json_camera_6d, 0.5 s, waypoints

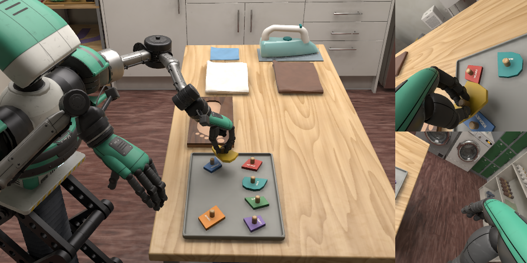R -126 123 950, 2 84 54, 92 19 -34, 96, tips 15 -12 123, 21 106 124, 4 106 125, -13 107 122, -28 104 102. L 75 54 1430, 2 85 53, -94 20 -27, 6, tips 15 -36 124, 24 -58 125, 6 -56 125, -10 -43 56, -22 -41 51. Base. Camera 899, -3 -84 -54
{"right": {"position": [-0.126, 0.123, 0.950], "rotation": [0.385, -0.509, 0.770, 0.923, 0.189, -0.336], "gripper": 0.096, "thumb": [0.015, -0.012, 0.123], "index": [0.021, 0.106, 0.124], "middle": [0.004, 0.106, 0.125], "ring": [-0.013, 0.107, 0.122], "little": [-0.028, 0.104, 0.102]}, "left": {"position": [0.075, 0.054, 1.430], "rotation": [0.333, 0.495, -0.802, -0.943, 0.197, -0.270], "gripper": 0.006, "thumb": [0.015, -0.036, 0.124], "index": [0.024, -0.058, 0.125], "middle": [0.006, -0.056, 0.125], "ring": [-0.010, -0.043, 0.056], "little": [-0.022, -0.041, 0.051]}, "base": [0.000, 0.000, 0.000]}

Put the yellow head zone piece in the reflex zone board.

{"right": {"position": [-0.126, 0.123, 0.950], "rotation": [0.385, -0.509, 0.770, 0.923, 0.189, -0.336], "gripper": 0.096, "thumb": [0.015, -0.012, 0.123], "index": [0.021, 0.106, 0.124], "middle": [0.004, 0.106, 0.125], "ring": [-0.013, 0.107, 0.122], "little": [-0.028, 0.104, 0.102]}, "left": {"position": [0.055, -0.021, 1.551], "rotation": [0.675, 0.386, -0.629, -0.737, 0.366, -0.567], "gripper": 0.000, "thumb": [0.016, -0.043, 0.122], "index": [0.023, -0.053, 0.124], "middle": [0.006, -0.054, 0.124], "ring": [-0.011, -0.043, 0.055], "little": [-0.021, -0.041, 0.052]}, "base": [0.000, -0.001, -0.001]}
